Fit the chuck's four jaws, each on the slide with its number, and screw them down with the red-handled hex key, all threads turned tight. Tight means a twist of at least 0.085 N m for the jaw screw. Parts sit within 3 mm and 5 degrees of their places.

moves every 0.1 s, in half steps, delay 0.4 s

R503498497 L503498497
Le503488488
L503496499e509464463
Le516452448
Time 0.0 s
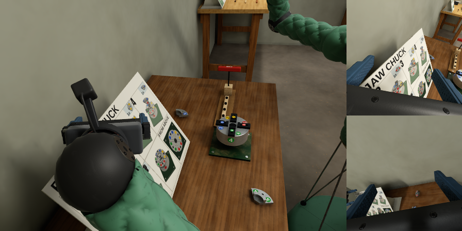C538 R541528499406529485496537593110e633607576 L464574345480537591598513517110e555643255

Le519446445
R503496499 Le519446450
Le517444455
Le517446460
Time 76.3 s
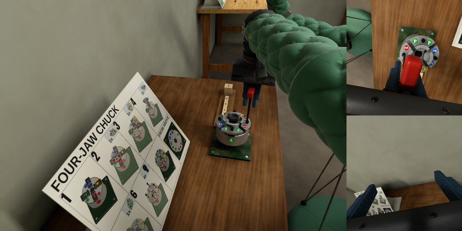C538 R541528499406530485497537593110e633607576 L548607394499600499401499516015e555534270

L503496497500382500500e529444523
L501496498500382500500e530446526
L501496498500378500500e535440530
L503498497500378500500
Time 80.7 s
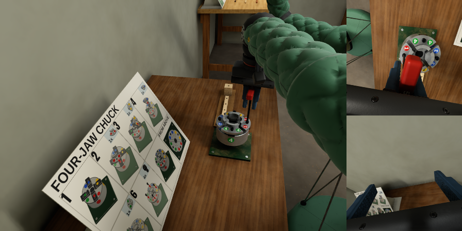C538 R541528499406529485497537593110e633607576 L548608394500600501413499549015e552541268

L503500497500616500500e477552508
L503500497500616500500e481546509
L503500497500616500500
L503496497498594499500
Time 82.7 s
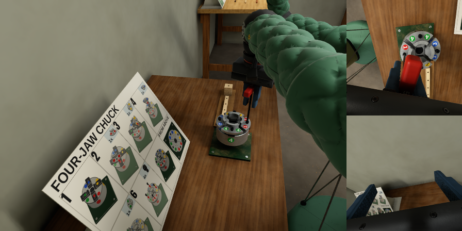C538 R541528499406529485497537593110e633607576 L549607394500600500408500539015e554537269

L501496498500378500500e528444521
L501496498500380500500e530442526
L501496498500376500500e534440528
L503498497500380500500e535442530
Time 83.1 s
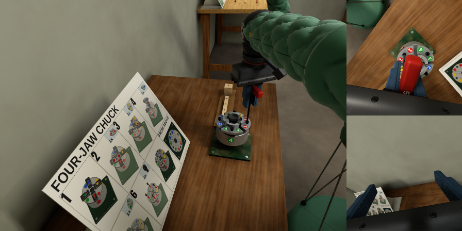C538 R541528499406529485497537593110e633607576 L548607394500600500406500465015e558528271

L502498496500378500500e539438536
L502496496500380500500
L502496496500378500500e544436545
L503498497500382500500
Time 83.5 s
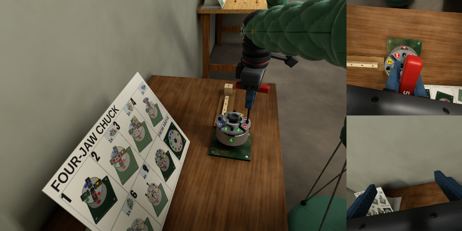C538 R541528499406529485497537593110e633607576 L548607394501600500480500402015e569511276

L503496499500416500500e534454543
L501496498500460500500
hold
hold
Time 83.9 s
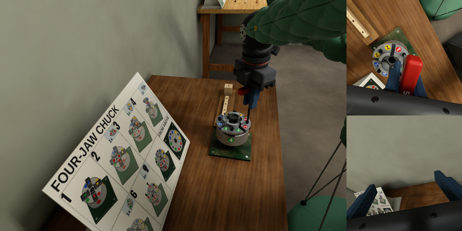C538 R541528499406530485497537593110e633607576 L548607394501600500563500423015e579497284

L503500497501460503500
L503500499501426503500e534460547
L504498500499444502500
hold
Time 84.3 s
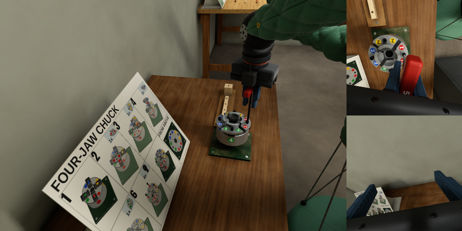C538 R541528499406530485497537593110e633607576 L548607394501600500582499443015e582494286

L500502496
L498504495
L502504496
L503504499
